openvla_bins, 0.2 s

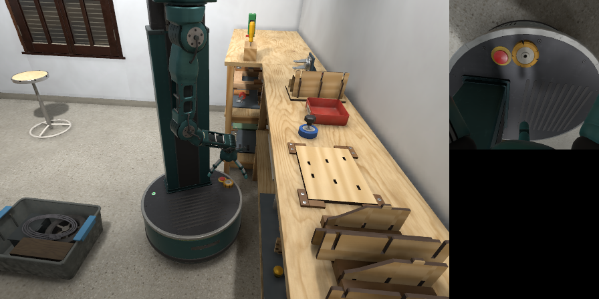R 18 117 1421, -2 83 56, -5 56 -83, 148, tips 0 -108 135, 94 55 138, -94 55 138. Base. Camera 1244, 3 -83 -56

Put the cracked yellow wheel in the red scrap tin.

128 133 131 128 128 128 255 128 128 128 128 128 128 128 128 128 128 128 128
